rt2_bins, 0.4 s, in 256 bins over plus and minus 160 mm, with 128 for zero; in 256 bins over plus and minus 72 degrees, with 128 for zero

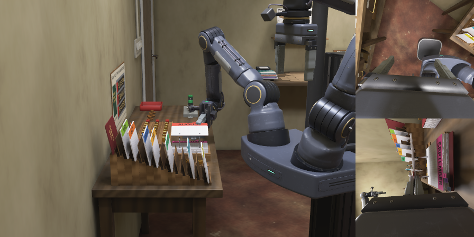R 244 -386 125, 68 71 -20, -8 -19 -98, 3. L 302 325 444, 0 0 -100, 0 -100 0, 110. Base. Camera 981 1258 619, -35 -90 -25, -93 37 -1

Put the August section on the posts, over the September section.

0 128 128 126 128 128 128 255 128 128 128 128 128 128 0 128 128 128
